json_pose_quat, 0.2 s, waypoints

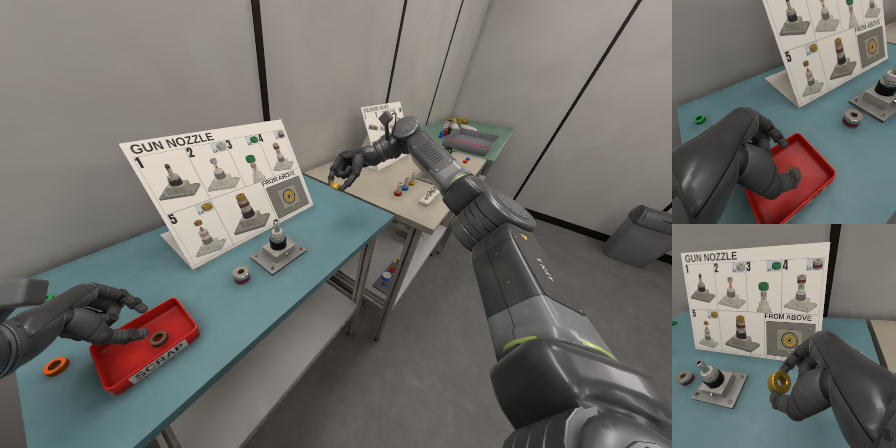R 634 -348 157, -20 64 -75, 95 30 0, 15, tips 14 26 124, 15 66 125, 7 45 62, -10 43 56, -22 42 51. L 472 110 71, 6 -52 -85, -100 -8 -2, 21, tips 15 -21 124, 15 -71 126, 7 -44 67, -10 -42 58, -22 -41 52. Base. Camera 151 -47 437, 68 -44 -59, -49 -87 8
{"right": {"position": [0.634, -0.348, 0.157], "rotation": [0.286, -0.552, -0.753, -0.213], "gripper": 0.015, "thumb": [0.014, 0.026, 0.124], "index": [0.015, 0.066, 0.125], "middle": [0.007, 0.045, 0.062], "ring": [-0.010, 0.043, 0.056], "little": [-0.022, 0.042, 0.051]}, "left": {"position": [0.472, 0.110, 0.071], "rotation": [0.177, 0.704, -0.655, 0.209], "gripper": 0.021, "thumb": [0.015, -0.021, 0.124], "index": [0.015, -0.071, 0.126], "middle": [0.007, -0.044, 0.067], "ring": [-0.010, -0.042, 0.058], "little": [-0.022, -0.041, 0.052]}, "base": [0.000, 0.000, 0.000]}

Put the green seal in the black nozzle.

{"right": {"gripper": 0.000, "thumb": [0.017, 0.041, 0.120], "index": [0.017, 0.052, 0.121], "middle": [0.007, 0.045, 0.063], "ring": [-0.010, 0.043, 0.055], "little": [-0.021, 0.041, 0.051]}, "left": {"position": [0.493, 0.140, 0.080], "rotation": [0.166, 0.753, -0.589, 0.242], "gripper": 0.027, "thumb": [0.015, -0.018, 0.124], "index": [0.015, -0.075, 0.126], "middle": [0.006, -0.044, 0.073], "ring": [-0.010, -0.040, 0.065], "little": [-0.021, -0.040, 0.058]}}
